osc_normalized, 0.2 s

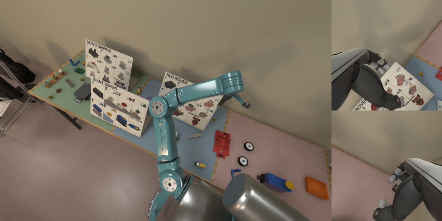R 579 -283 370, 0 -1 -100, 99 -15 0, 26, tips 16 19 106, 16 76 107, 6 44 74. L 521 250 422, 0 0 -100, -100 0 0, 69, tips 15 -5 124, 24 -88 126, 7 -88 125. Base. Camera 13 280 949, 46 24 -86, 59 -80 9

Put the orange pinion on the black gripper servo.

[0.000, 0.000, 0.000, 0.000, 0.000, 0.000, 0.46, 0.000, 0.000, 0.000, 0.000, 0.000, 0.000, 0.000, 0.000, 0.000, 0.000, 0.000, 0.000, 0.000, 0.000, 0.000, -0.43, 0.000, 0.000, 0.000, 0.000, 0.000, 0.000, 0.000, 0.000, 0.000, -0.112, 0.306, 0.087]
